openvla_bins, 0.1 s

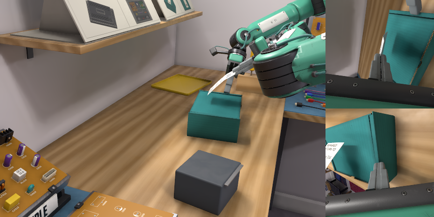R 235 -67 1260, -29 93 -22, 10 26 96, 0. L 240 -122 1119, -81 44 40, 53 83 16, 0. Base. Camera 468, 5 -93 -36

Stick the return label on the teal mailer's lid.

128 128 128 128 128 128 0 128 128 128 128 128 128 0 128 128 128
